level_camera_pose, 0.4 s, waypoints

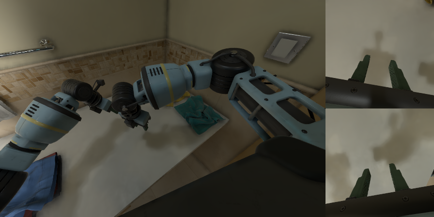R -100 417 294, 8 98 19, 91 0 -42, 41. L -267 421 399, 18 91 38, 91 0 -42, 42. Base. Head -20 46. Camera 1331, 0 72 70, 100 0 0
R475604323508598519591500458041 L433605350518591538591500458042 B500500500 E500500

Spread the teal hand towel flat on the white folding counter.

R475604324508598519591500458041 B510489411
